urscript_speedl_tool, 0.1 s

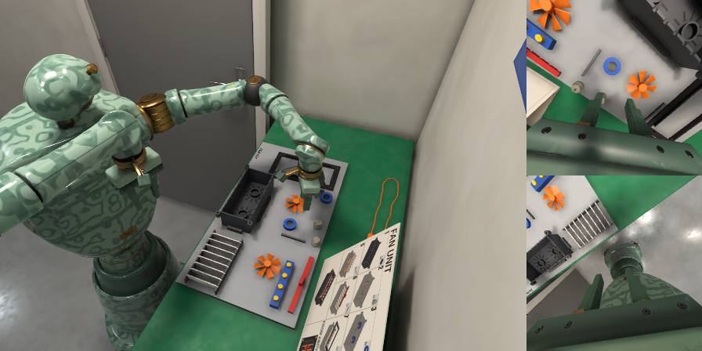R -288 625 546, 1 100 0, -68 1 -73, 40. L 124 801 688, -1 100 1, -7 -1 100, 40. Camera 918, 0 71 71, 100 1 0

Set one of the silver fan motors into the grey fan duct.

speedl(in_tool([0.000, 0.000, 0.000, 0.00, 0.00, 0.00]), a=5) # right
rq_move(163) # right
speedl(in_tool([-0.107, -0.052, 0.099, -0.05, -0.05, -0.17]), a=5) # left
rq_move(162) # left
